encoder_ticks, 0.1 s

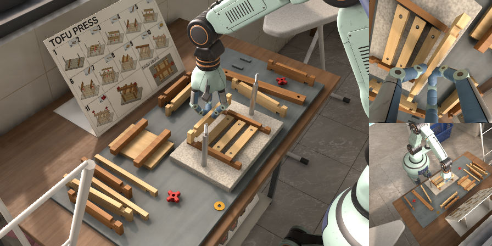R joints -3 15 106 0 53 3, 419 20 93, -8 0 -100, 100 0 -8, 7, tips 0 -15 146, 6 8 143, -6 8 143. Torso joints 181. Base. Camera -28 767 848, 43 -60 -68, -81 -59 1
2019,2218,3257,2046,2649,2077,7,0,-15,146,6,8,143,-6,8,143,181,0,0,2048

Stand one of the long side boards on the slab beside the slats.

2019,2217,3268,2042,2634,2086,0,0,-1,139,-3,-1,135,4,-2,136,181,0,0,2048
